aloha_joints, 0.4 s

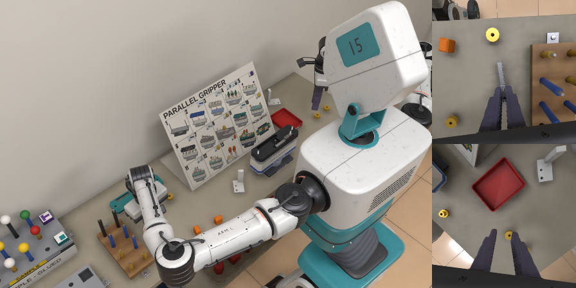R joints 97 61 -96 107 -86 89 1, 440 -299 941, 0 1 -100, 70 -71 -1, 30. L joints 95 85 -103 103 89 -81 -152, 385 475 879, 0 0 -100, -18 98 0, 9. Torso joints 359. Base. Camera -320 747 2070, 54 -40 -74, -60 -80 0
[1.652, 1.485, -1.802, 1.797, 1.547, -1.422, -2.650, 0.07, 1.692, 1.064, -1.668, 1.868, -1.507, 1.558, 0.026, 0.23, 0.359, 0.000, 0.000, 0.000]

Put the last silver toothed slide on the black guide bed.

[1.794, 1.441, -1.807, 1.920, 1.594, -1.542, -2.330, 0.00, 1.672, 1.065, -1.650, 1.868, -1.516, 1.562, 0.026, 0.23, 0.361, 0.000, 0.000, 0.000]
